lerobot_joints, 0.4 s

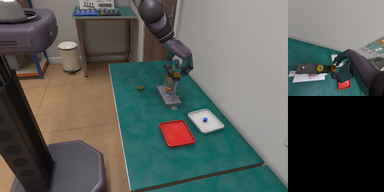R joints -27 62 -51 104 -65 -24 107, 587 -116 161, 0 0 -100, 90 -44 0, 27, tips 15 26 124, 24 67 126, 6 67 126, -10 40 66, -22 39 60. Torso joints 819. Base. Camera 306 -677 485, 21 78 -59, 97 -23 5
{"j1.pos": -27.4, "j2.pos": 62.2, "j3.pos": -50.8, "j4.pos": 104.3, "j5.pos": -64.6, "j6.pos": -24.1, "j7.pos": 106.9, "grip.pos": 28, "thumb_x.pos": 14.9, "thumb_y.pos": 25.5, "thumb_z.pos": 124.2, "index_x.pos": 23.7, "index_y.pos": 66.8, "index_z.pos": 125.8, "middle_x.pos": 6.4, "middle_y.pos": 67.5, "middle_z.pos": 125.6, "ring_x.pos": -10.0, "ring_y.pos": 40.5, "ring_z.pos": 66.4, "little_x.pos": -21.5, "little_y.pos": 39.1, "little_z.pos": 59.6, "t1.pos": 819.4, "forward.pos": 0.0, "left.pos": 0.0, "turn_left.pos": 0.0}

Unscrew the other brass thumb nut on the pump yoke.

{"j1.pos": -27.3, "j2.pos": 63.8, "j3.pos": -51.0, "j4.pos": 104.1, "j5.pos": -61.9, "j6.pos": -25.7, "j7.pos": 104.1, "grip.pos": 6, "thumb_x.pos": 15.7, "thumb_y.pos": 32.7, "thumb_z.pos": 122.8, "index_x.pos": 23.3, "index_y.pos": 60.0, "index_z.pos": 124.6, "middle_x.pos": 6.3, "middle_y.pos": 61.6, "middle_z.pos": 124.3, "ring_x.pos": -10.0, "ring_y.pos": 40.5, "ring_z.pos": 65.4, "little_x.pos": -20.7, "little_y.pos": 39.2, "little_z.pos": 59.3, "t1.pos": 819.4, "forward.pos": 0.0, "left.pos": 0.1, "turn_left.pos": 0.0}
